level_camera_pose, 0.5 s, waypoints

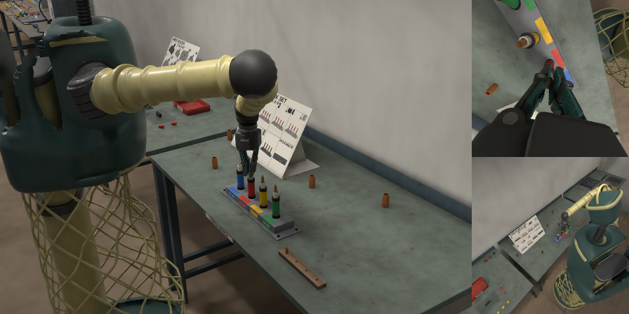R 6 802 1591, 0 100 0, -96 0 28, 8. Base. Camera 957, -2 43 90, 100 5 0
R502701648500600500404500528008 B500500500

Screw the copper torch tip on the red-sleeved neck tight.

R500701649500600500442500581000
